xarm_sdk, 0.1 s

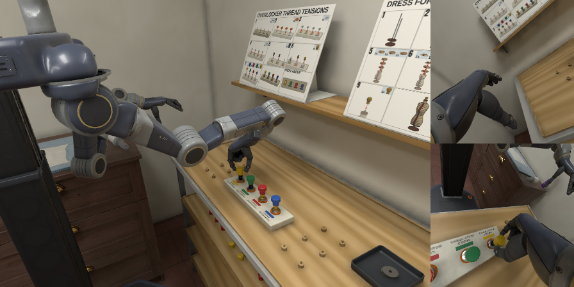R 522 -39 88, 0 0 -100, -66 75 0, 17, tips 15 24 124, 15 68 126, 6 44 74, -10 40 66, -21 39 59. L 399 351 201, 50 0 -87, -87 0 -50, 96, tips 15 12 123, 21 -106 124, 4 -106 125, -13 -107 122, -28 -104 102. Base. Camera 93 -819 589, 36 84 -41, 90 -43 -8
right.set_servo_cartesian([521.7, -38.7, 87.7, -180.0, -0.3, -138.7])
right.set_gripper_position(148)
right.move_thumb(15.2, 24.3, 124.3)
right.move_index(15.2, 68.2, 125.9)
right.move_middle(6.1, 43.7, 74.0)
right.move_ring(-9.7, 39.9, 65.9)
right.move_little(-21.4, 38.8, 59.5)
left.set_servo_cartesian([398.9, 351.4, 201.0, -150.1, -0.2, -90.2])
left.set_gripper_position(850)
left.move_thumb(15.0, 12.0, 123.1)
left.move_index(21.1, -105.7, 124.2)
left.move_middle(4.0, -106.2, 125.3)
left.move_ring(-12.5, -106.9, 121.6)
left.move_little(-28.2, -104.4, 102.2)
base.move(0.0, 0.0, 0.0)

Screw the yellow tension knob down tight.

right.set_servo_cartesian([521.8, -38.3, 87.3, -180.0, -0.3, -139.7])
right.set_gripper_position(98)
right.move_thumb(15.3, 28.3, 124.3)
right.move_index(15.2, 61.3, 124.9)
right.move_middle(6.0, 43.9, 74.3)
right.move_ring(-9.8, 39.9, 66.1)
right.move_little(-20.9, 39.1, 59.5)
left.set_servo_cartesian([398.9, 351.3, 201.1, -150.1, -0.1, -90.3])
